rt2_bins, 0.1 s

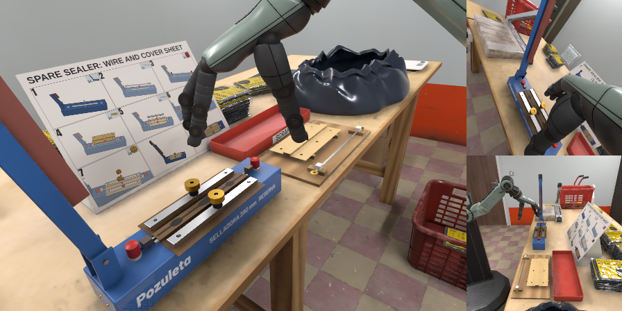R 244 498 199, 0 0 -100, -13 99 0, 115, tips 19 -13 148, 27 125 149, 5 126 150, -16 126 145. Base. Camera -88 406 352, 83 28 -48, 27 -96 -9

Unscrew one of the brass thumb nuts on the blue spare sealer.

0 120 132 128 128 128 132 0 128 128 128 128 128 128 128 128 128 128 128 128 128 128 128
